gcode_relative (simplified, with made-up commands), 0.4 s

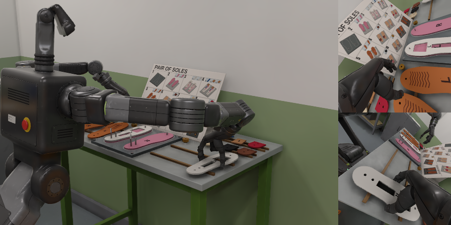R 436 -406 20, 0 0 -100, 0 100 0, 74, tips 15 2 125, 24 90 125, 6 92 125, -10 40 61, -21 40 56. L 536 226 84, 0 0 -100, -69 72 0, 63, tips 15 -8 124, 24 -86 125, 6 -86 125, -10 -41 66, -22 -39 60. Base. Camera -690 -1274 582, 70 67 -26, 69 -72 -1

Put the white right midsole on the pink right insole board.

T1 G91 G1 X1.9 Y42.2 Z36.3 A0.0 B0.0 C0.0 S59.3
T1 M100 (ring) 0.1 0.9 -2.5
T1 M100 (little) -0.3 1.1 -1.9
T2 G91 G1 X69.3 Y60.0 Z-4.1 A-0.3 B0.0 C22.3 S64.1
